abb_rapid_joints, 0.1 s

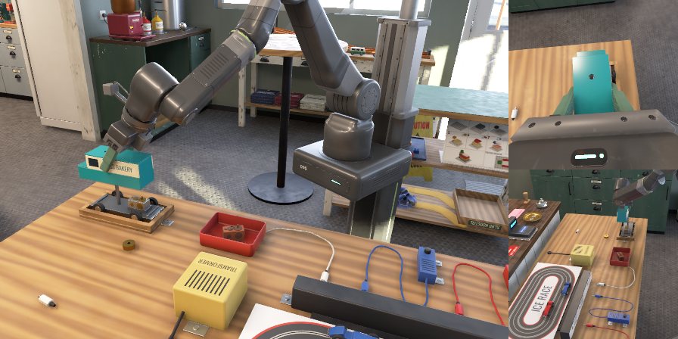R joints 1 51 72 -42 45 86, 725 -167 163, 28 -48 -83, -86 -50 -1, 58. Torso joints 487. Base. Camera 1031 675 547, -59 -68 -43, -76 65 2
MoveAbsJ [1.1,51.4,72.2,-41.5,45.2,85.8], vmax, fine, tool0;
g_MoveTo 57.8;
Set_torso [487.1];
Set_base [0.0,0.0,0.0];

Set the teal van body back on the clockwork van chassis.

MoveAbsJ [3.1,51.8,77.0,-45.2,40.5,89.3], vmax, fine, tool0;
g_MoveTo 53.0;
Set_base [-0.1,0.2,0.0];
